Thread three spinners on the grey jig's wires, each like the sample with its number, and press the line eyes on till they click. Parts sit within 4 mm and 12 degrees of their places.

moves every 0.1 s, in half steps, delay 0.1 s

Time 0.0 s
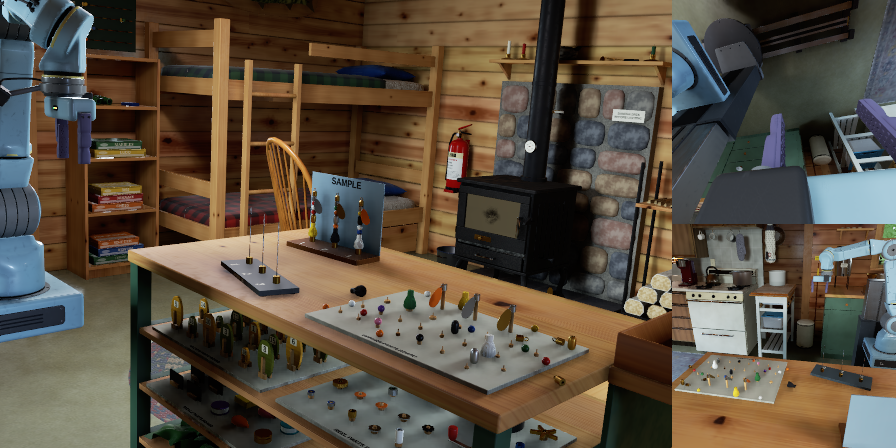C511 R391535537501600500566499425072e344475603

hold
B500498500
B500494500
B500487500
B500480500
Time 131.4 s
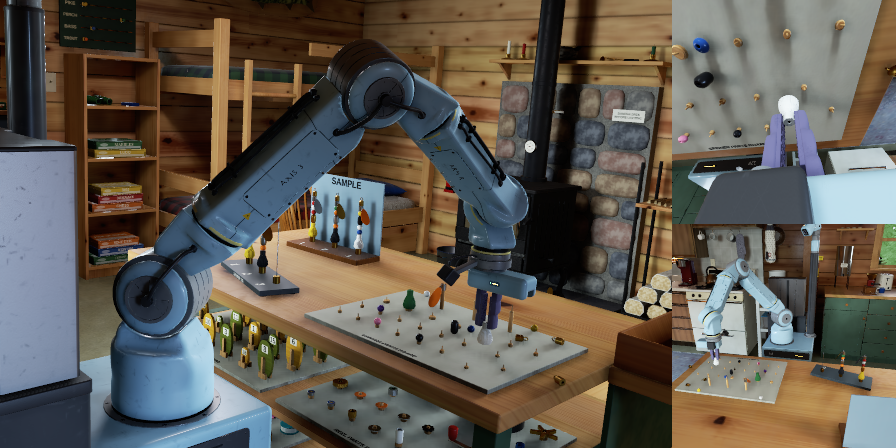C511 R565593531500600500572500431011e510498491

R417450578500510500500e449462532
R411456584500512500500
R411460584500512500500
R413462582499512502500
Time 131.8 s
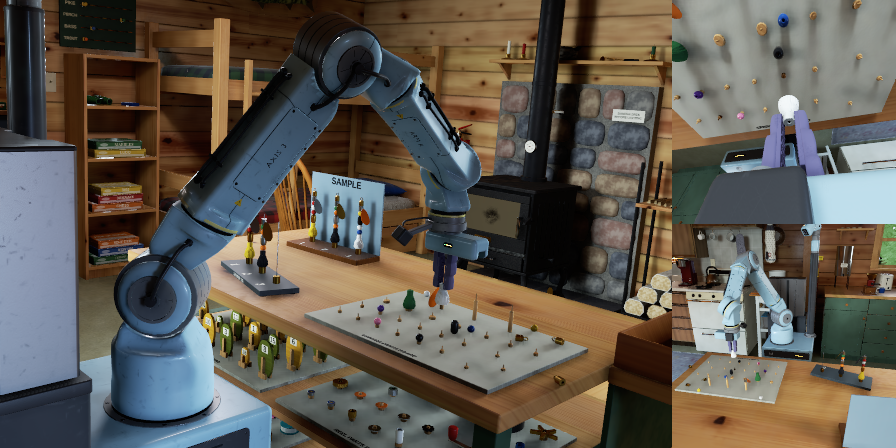C511 R548582547501600500567500426011e498490498

R410464585499512502500
R410466585500512500500
R410468585502512501500
R408470586502512501500e471492534
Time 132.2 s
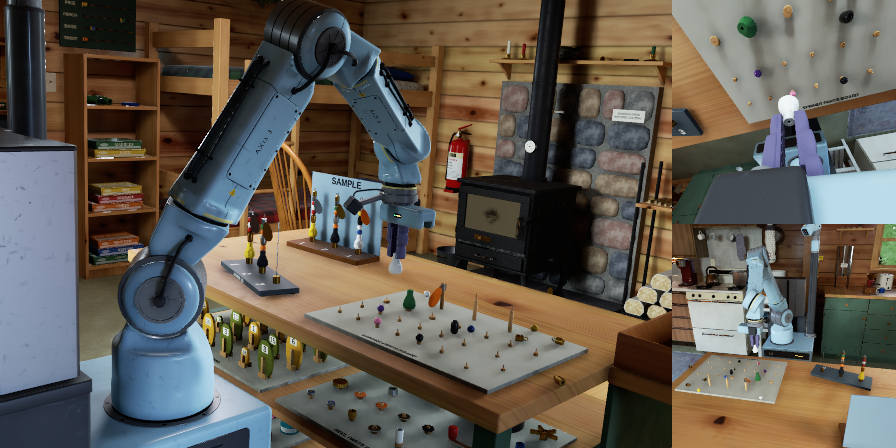C511 R529574566500600499560499420011e487485507

R409472587500512500500
R410472585500512500500
R409474587500512500500
R408476586500512500500
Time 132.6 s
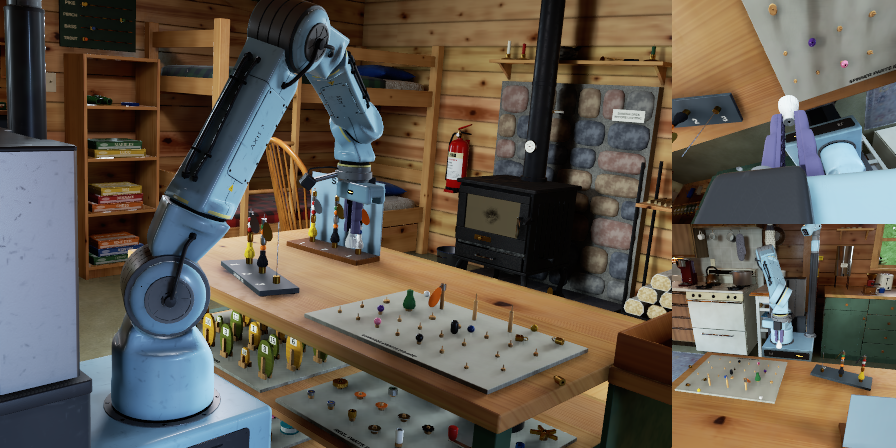C511 R509568584500600500552500415011e481483516

R411478584500510500500
R411482584502508501500e492516554
R420486577e495518553
R429490566500502500500e494518551
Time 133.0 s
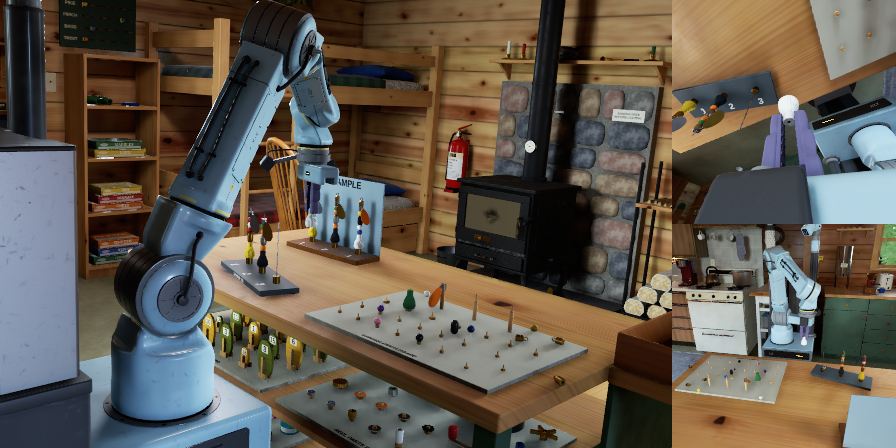C511 R489563603500600500545500411011e477485527

R445494550e492514542
R465498532
R480500520
R491502511
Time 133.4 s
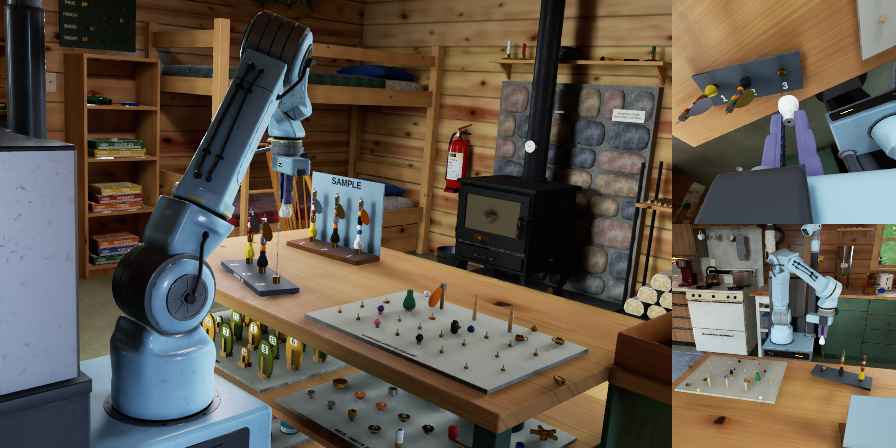C511 R477561614500600500544499410011e476488536

hold
hold
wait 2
R495504497
R489510495
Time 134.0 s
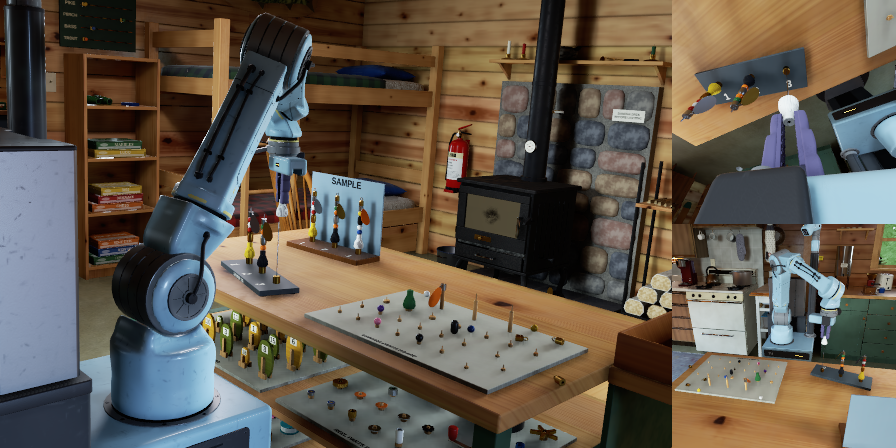C511 R476562616500600500544500410011e475489538

R490510496
R498508499
R502510501
R500514500
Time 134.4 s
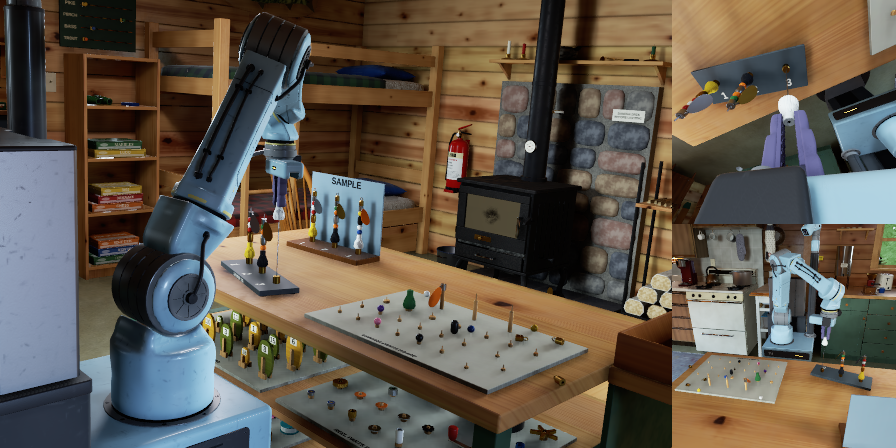C511 R474563615500600500544500410011e475489537

R498524499
R500534500
R500538500
R500538500
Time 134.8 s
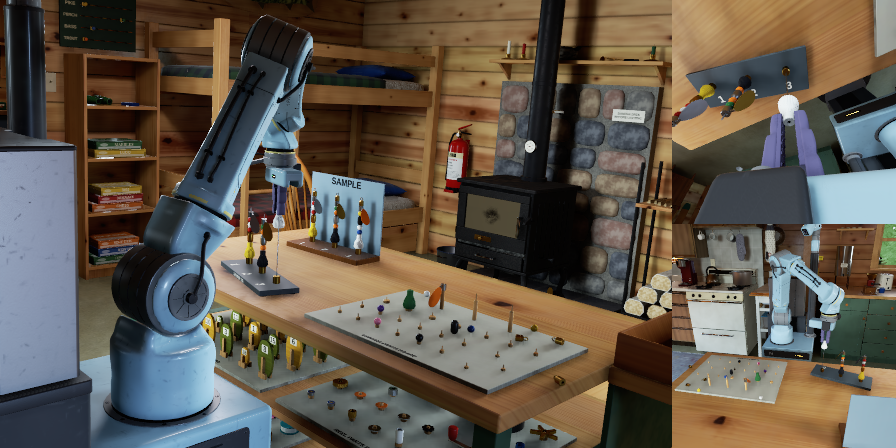C511 R474569615500600500544500410011e476490539

R500538500
R500538500
R498538499
R500538500
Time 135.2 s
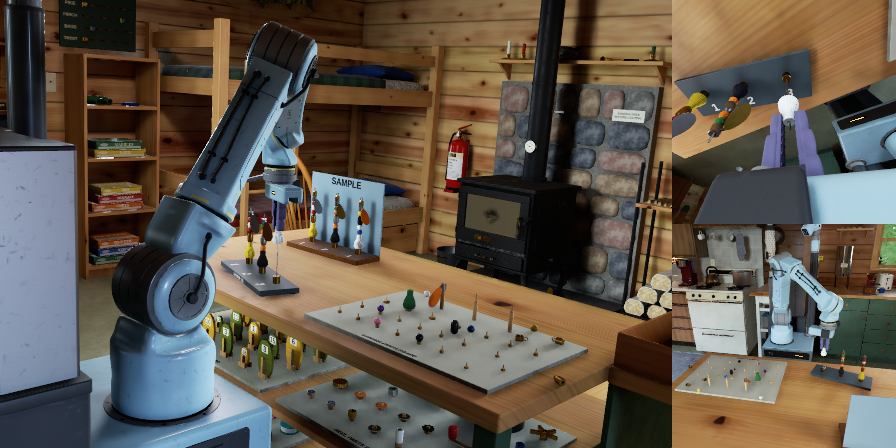C511 R474577615500600500544500410011e478492542

R500540500
R500536500
R500522500
hold
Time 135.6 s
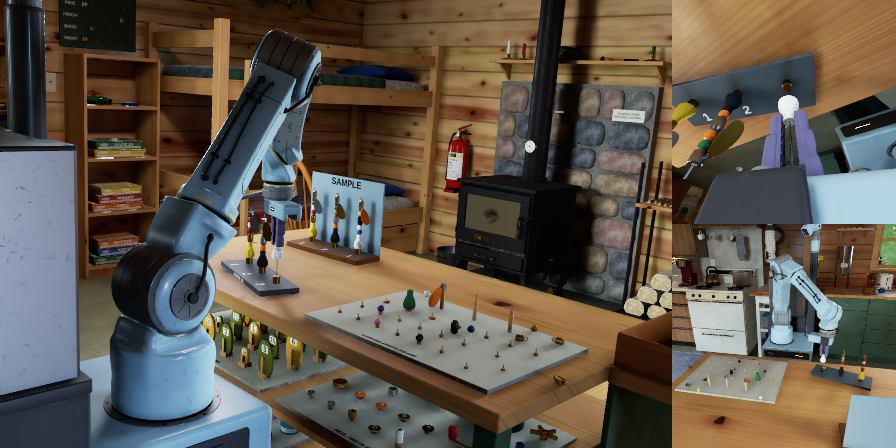C511 R474585615500600500544500410011e479495545

hold
hold
R500498500500500500510
hold
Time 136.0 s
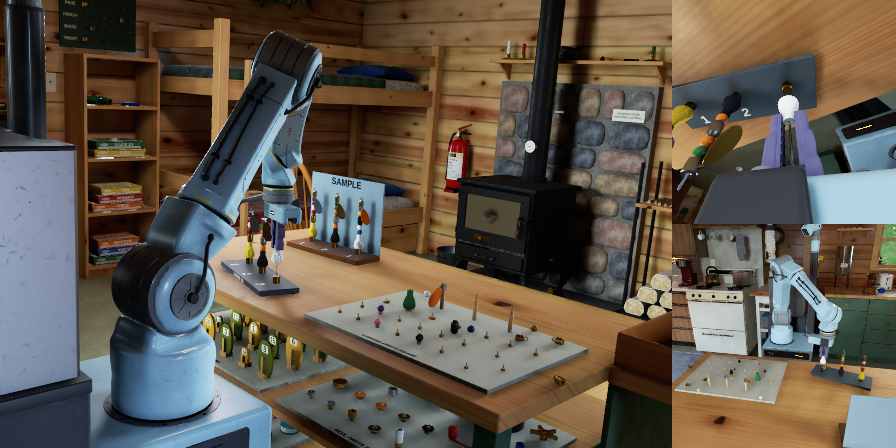C511 R474586615500600500544500410011e479495545

R500500500
hold
R507498504
R516490512
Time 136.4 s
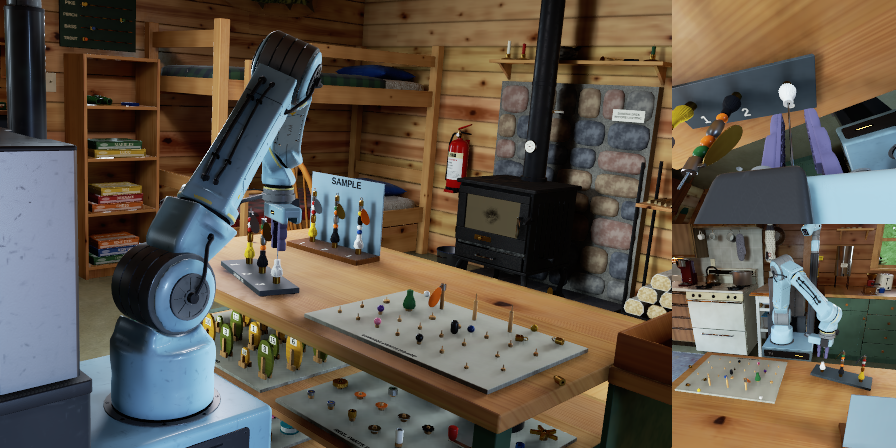C511 R474586615500600500544500410021e479495545

R537484512
R562482504500502500500e529506488
R585486483500508500500e536504473
R603494461500514500500
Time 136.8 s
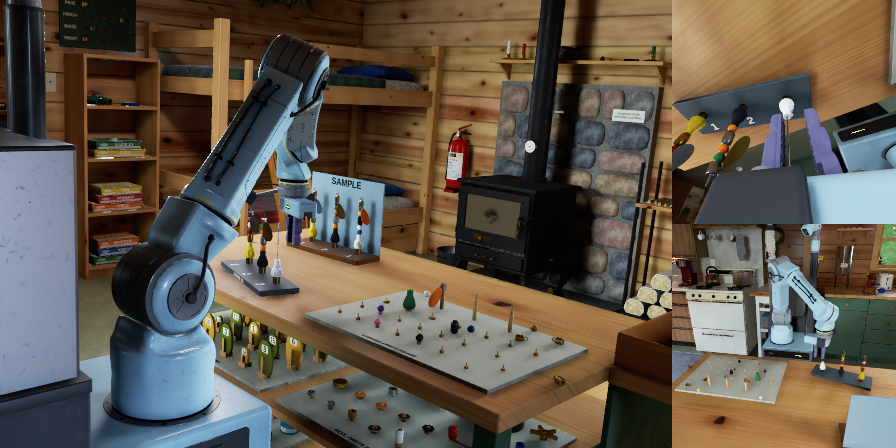C511 R484583616500600500543500410021e483496544

R608498445500518500500
R609504437500520500500
R607508433500522500500
R604512429500522500500
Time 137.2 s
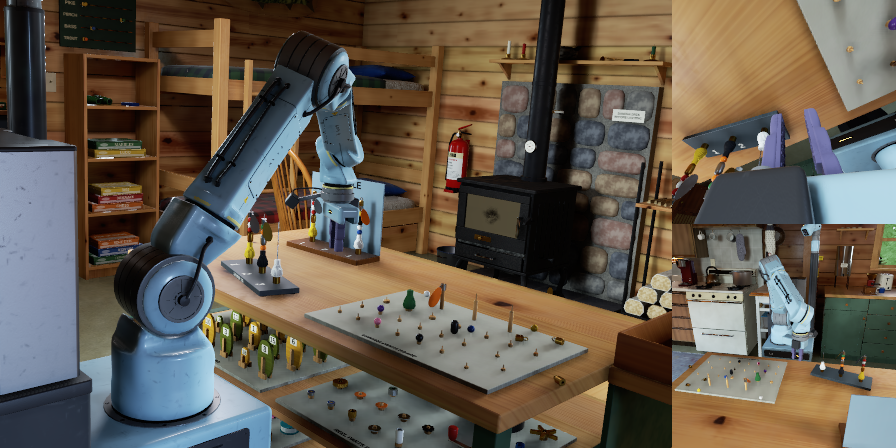C511 R508583604500600500530500405021e490495535

R599514430500520500500e538502455
R601516427500522500500
R599518426500522500500
R597520426500520500500
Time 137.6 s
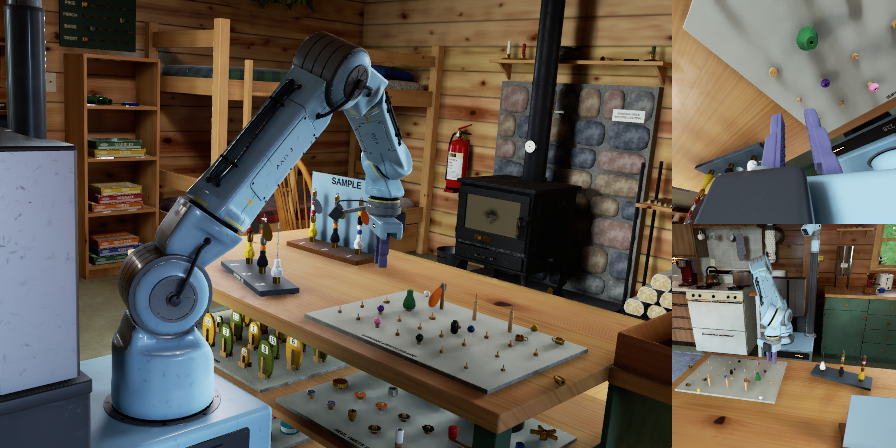C511 R530586588500600500514500401021e498495526

R598522425500520500500
R598526425500522500500e541522465
R593526429499518497500e543526466
R586528431498512499500
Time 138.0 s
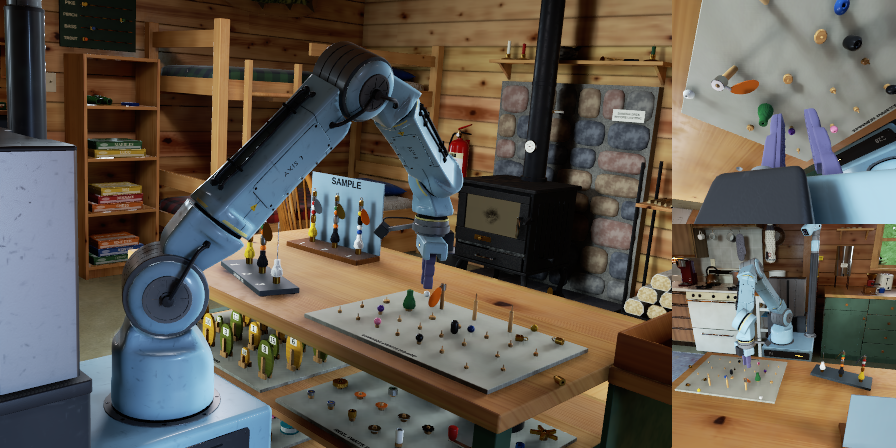C511 R551591572500600500498500400021e506499518

R574528440500508500500
R559530452
R542526467
R528518482
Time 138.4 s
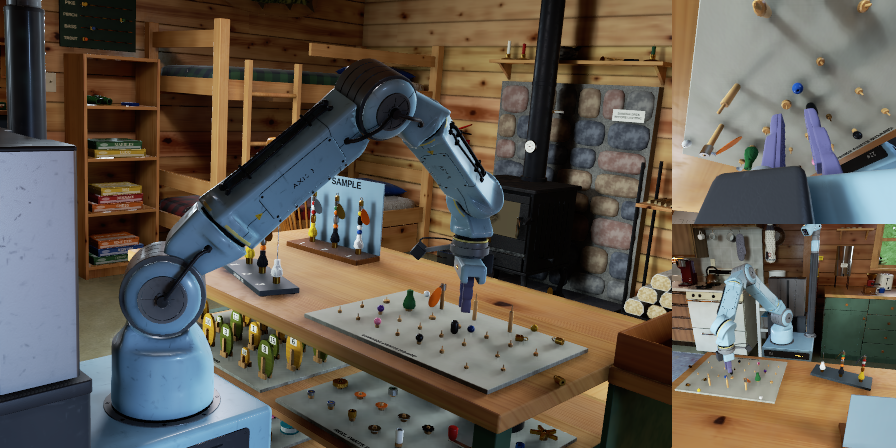C511 R566598560500600500494500400021e514505512

R513512491
R505504496
hold
hold
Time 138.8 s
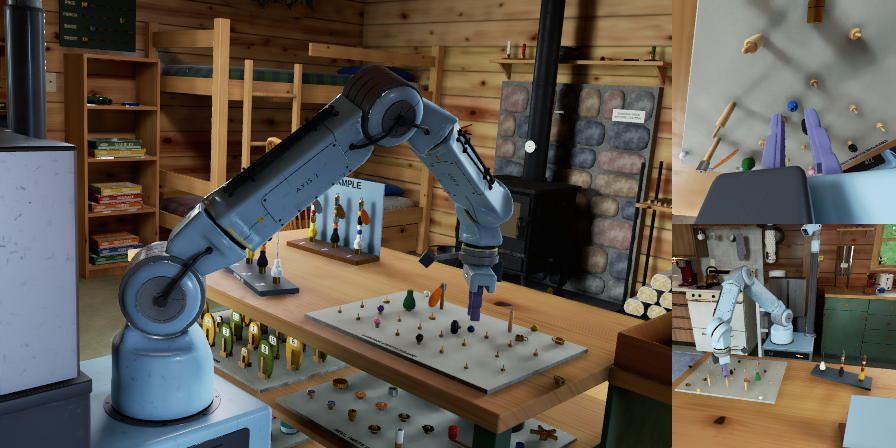C511 R569600558500600500494500400021e517507511

hold
R498506499
R495514497
R497526498
R498530499
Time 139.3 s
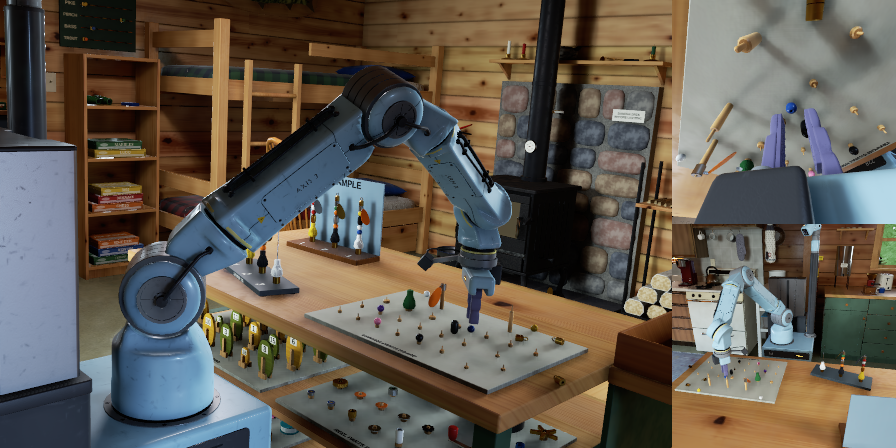C511 R568602557500600500494500400021e517507511

R500524500
R499512497
R499506497
R501502498
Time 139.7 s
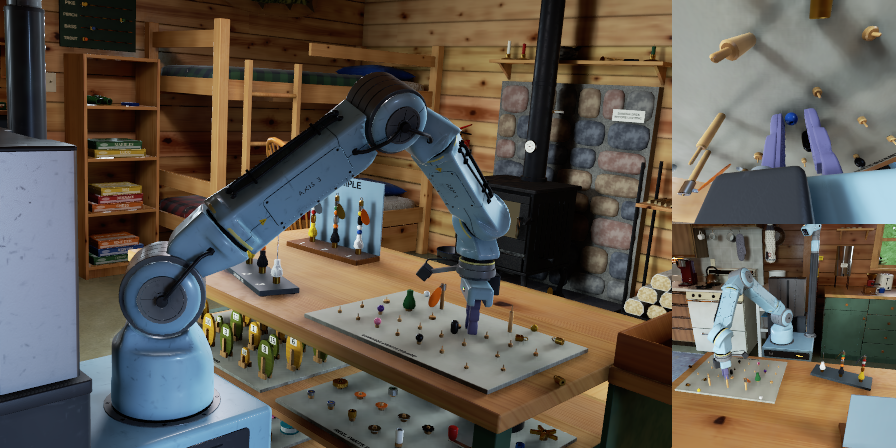C511 R568606557500600500494500400021e518509512

hold
R500500500500500500489
R500500500
hold
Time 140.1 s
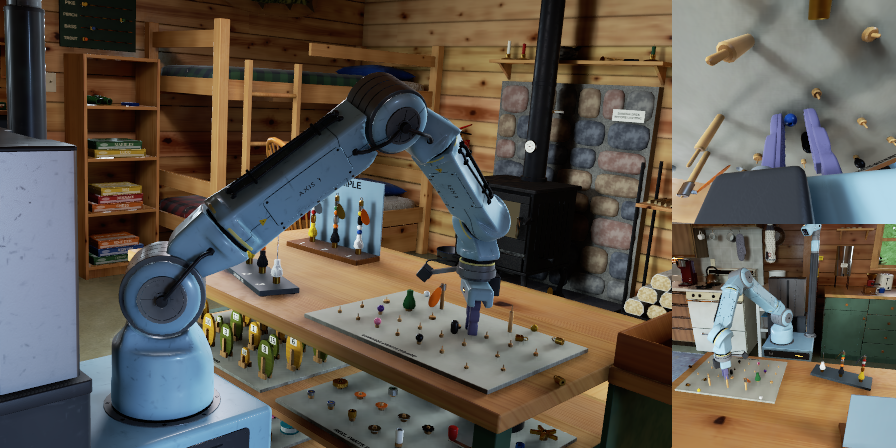C511 R568606557500600500494500400018e518509512

hold
hold
R501500498500500500497
hold
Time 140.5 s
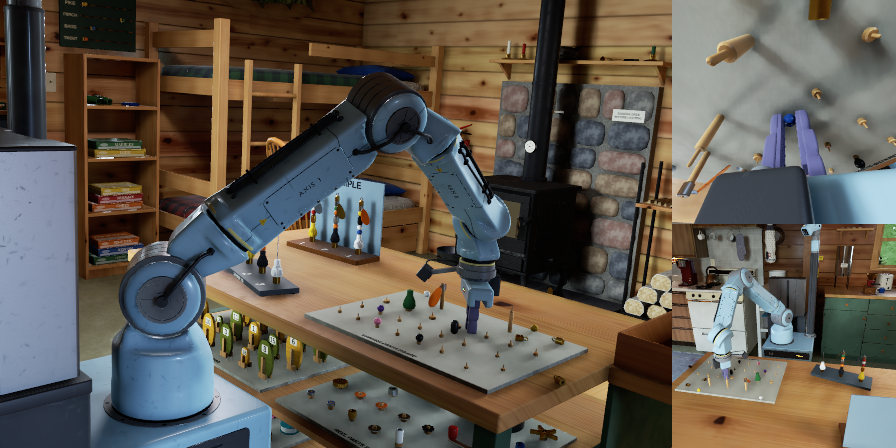C511 R568606557500600500494500400012e518510512

R500500500
hold
R500496500
R498482499
R493462503
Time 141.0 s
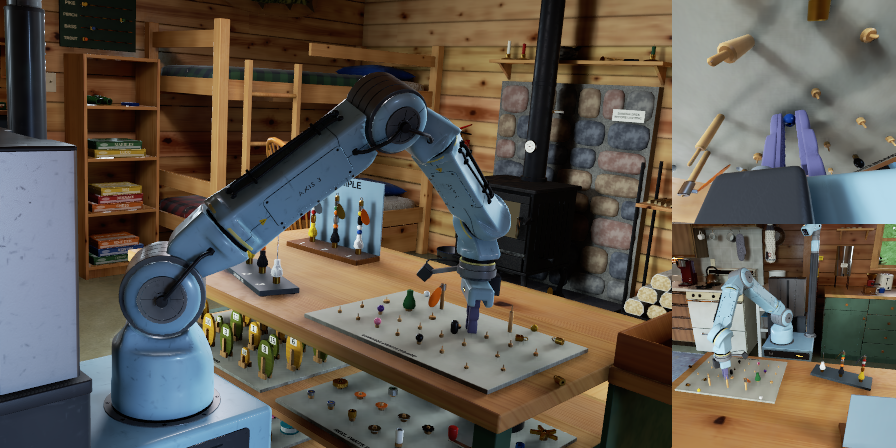C511 R568606557500600500494500400012e518509512

R472438518500498500500
R447424535500492500500e454454502
R422424548500486500500e445450505
R411436555500482500500e443452511
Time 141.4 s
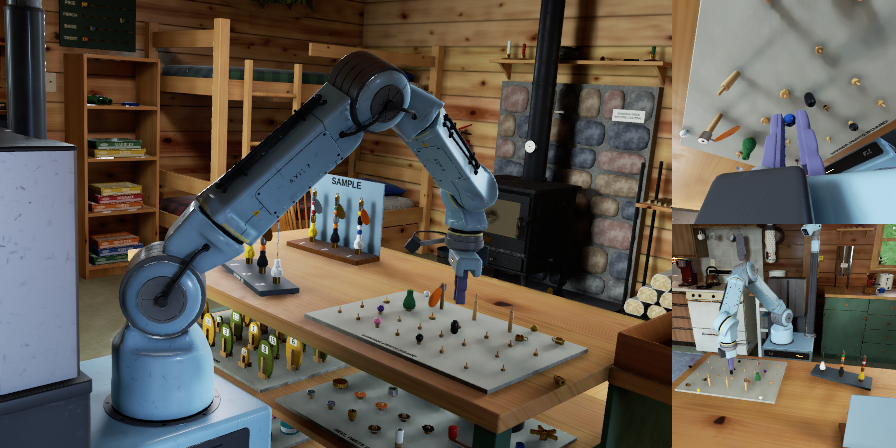C511 R560592562500600500498500400012e512502512

R402446561500480500500e442458517
R399454562500480500500e445464520
R395460564500480500500e447470521
R397464565500480500500e452474524
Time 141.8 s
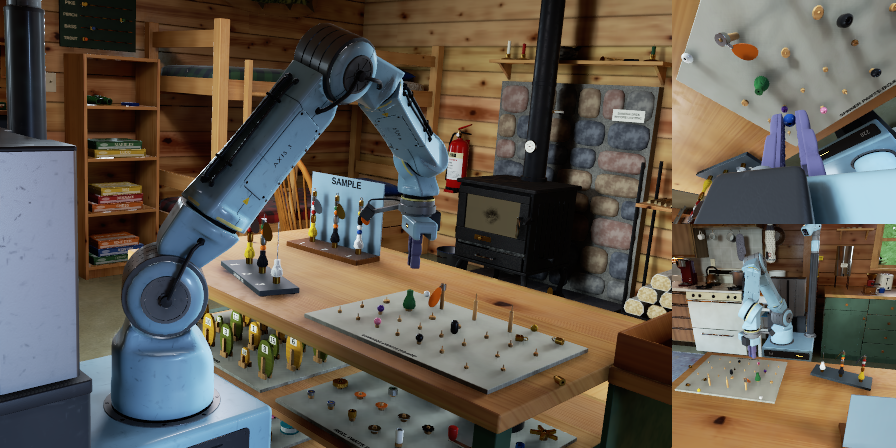C511 R539580575501600500512500401012e499493515

R394468566500480500500e454480523
R394472566501480498500e458484525
R395476564501480498500e463488529
R393476567500478500500e465492532
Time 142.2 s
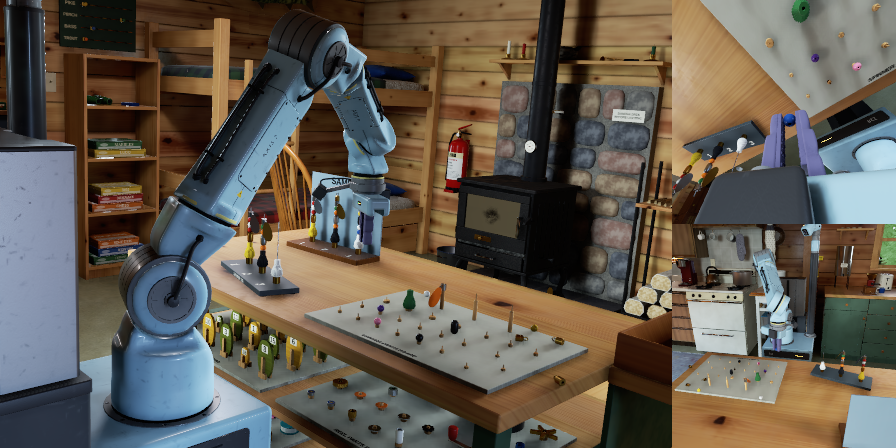C511 R516574589502600501527500404012e489488520

R393478567500480500500e469498537
R393482567500480500500e471502538
R397486562500484500500e473504542
R403490559500490500500e475508543
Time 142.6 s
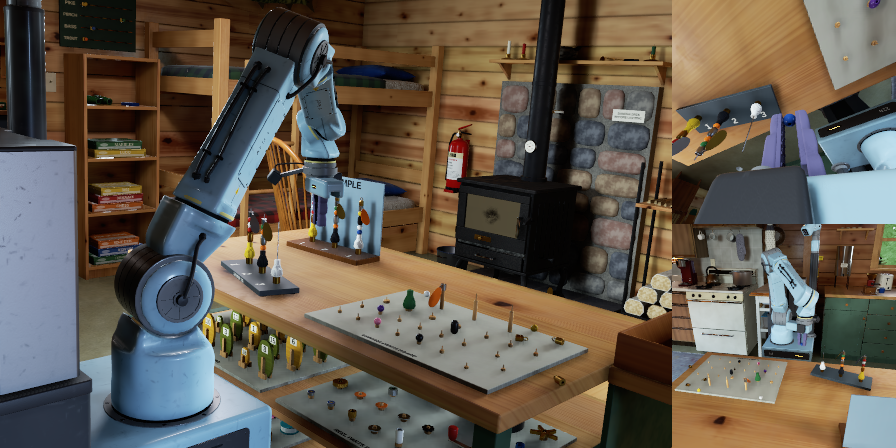C511 R493569604502600501541500409012e482487528

R418494550e480510539
R439498540500498500500
R460498526
R476500516
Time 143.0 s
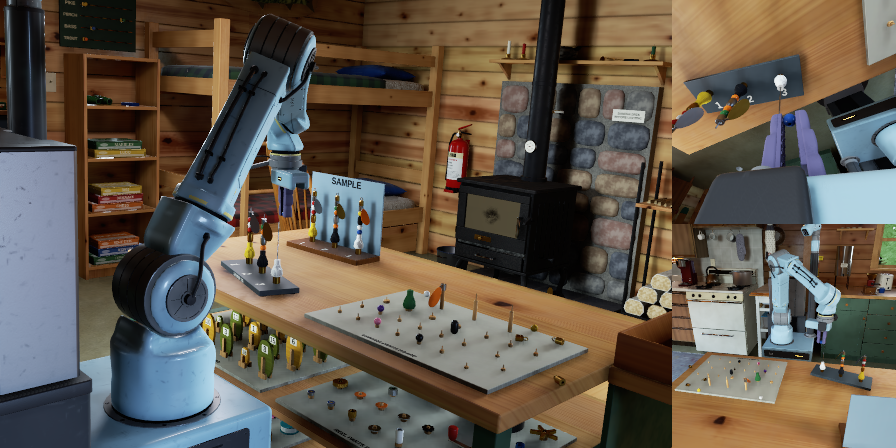C511 R476568614502600500544499410012e477489537

R489500507
hold
hold
hold
hold
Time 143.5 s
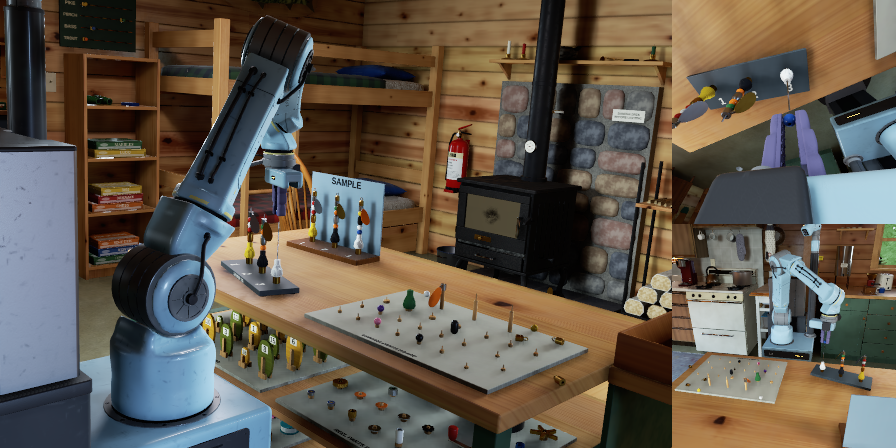C511 R474568615502600501544500410012e476490538

R500506500
R500512500
R500512500
R500510500
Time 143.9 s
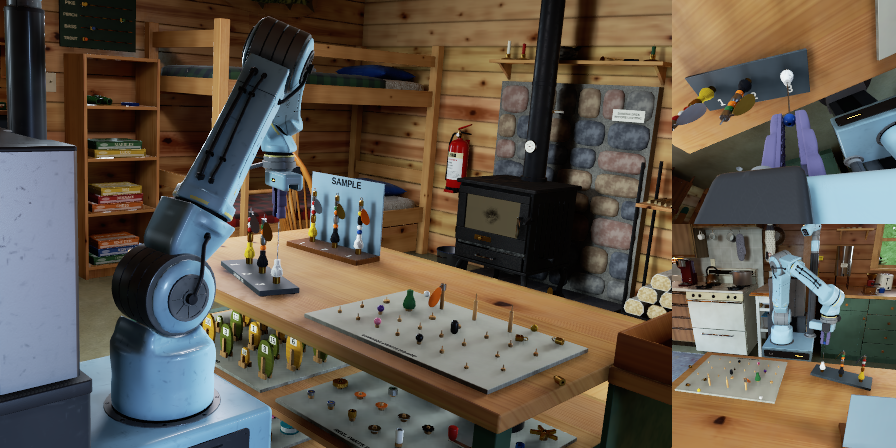C511 R474570615502600501544500410012e476490539

R500510500
R500514500
R500524500
R500538500
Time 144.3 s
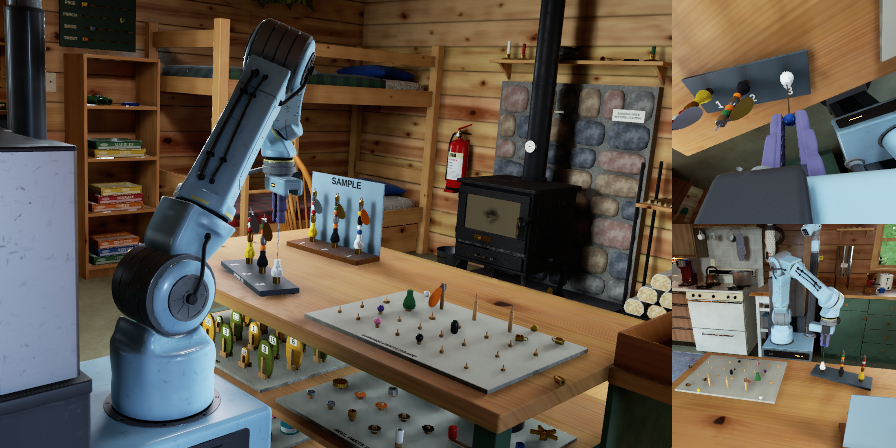C511 R474573615502600501544500410012e477491540

R500550500
R498556499
R498548499
R500532500
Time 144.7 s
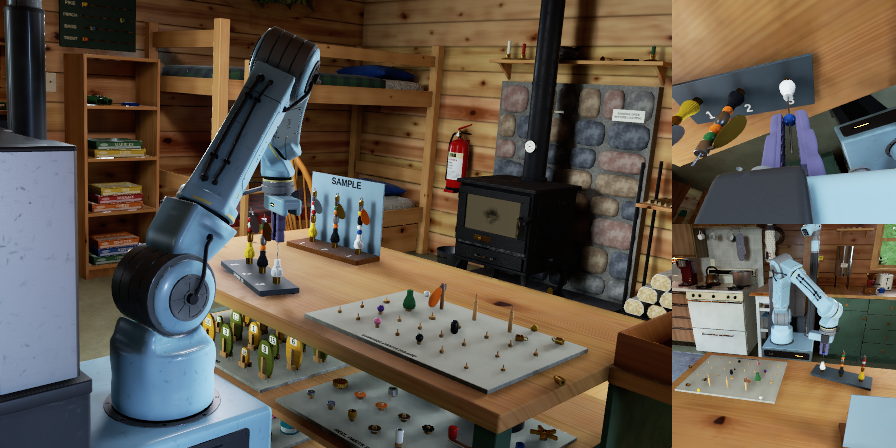C511 R474583615502600500544500410012e479494543

R500514500
R500504500
hold
hold
R500500500500500500509
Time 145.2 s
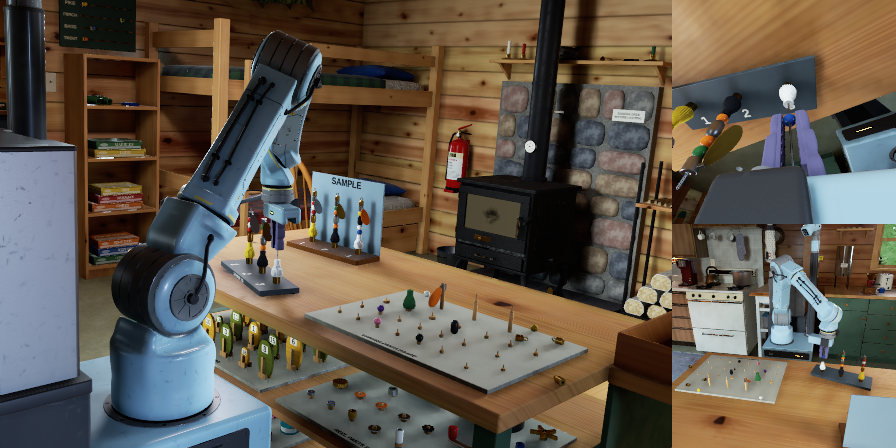C511 R474586615502600501544500410012e479495545

hold
hold
hold
R502498501
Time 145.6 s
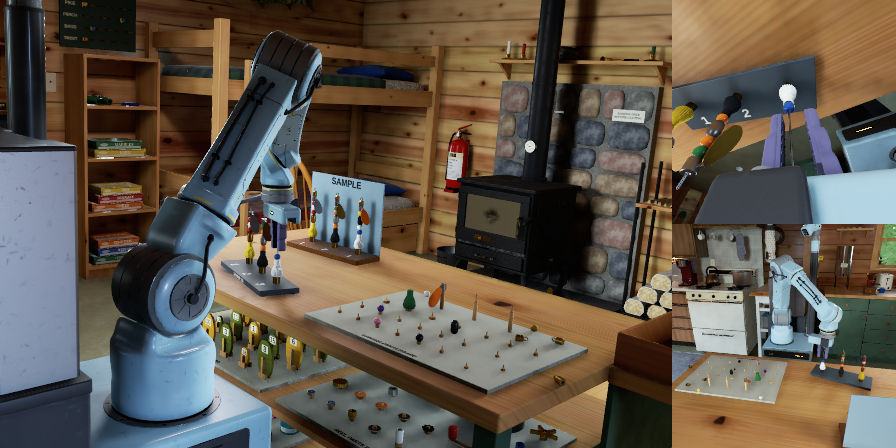C511 R474586615502600501544500410021e479495545

R512492510
R527486517
R555484518500498500500e528512501
R579484514500496500500e538516496
